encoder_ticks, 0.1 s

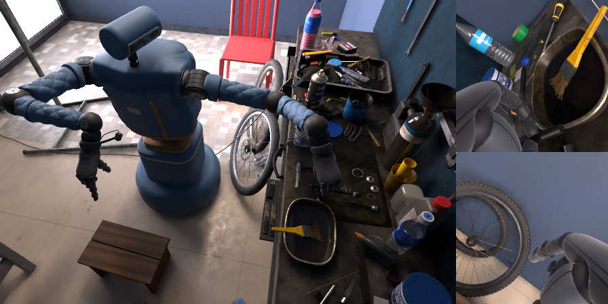R joints 121 16 -93 104 -115 87 -90, 595 4 37, 0 0 -100, 100 0 0, 71, tips 17 -13 122, 29 105 124, 6 44 75, -13 40 67. L joints -6 80 54 78 64 -72 -7, 490 774 74, 1 26 -97, -94 -34 -10, 0, tips 17 -36 107, 24 -53 109, 6 -45 63, -14 -43 56. Torso joints 131. Camera 1057 563 876, -63 -13 -76, -20 98 0
3422,2230,995,3236,740,3039,1019,71,17,-13,122,29,105,124,6,44,75,-13,40,67,1978,2963,2658,2933,2776,1229,1967,0,17,-36,107,24,-53,109,6,-45,63,-14,-43,56,131

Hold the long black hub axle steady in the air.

3412,2228,992,3224,737,3032,1013,71,17,-13,122,29,105,123,6,44,75,-13,40,67,2031,2965,2601,2924,2769,1229,1965,0,21,-51,99,23,-36,95,6,-45,63,-13,-43,56,146
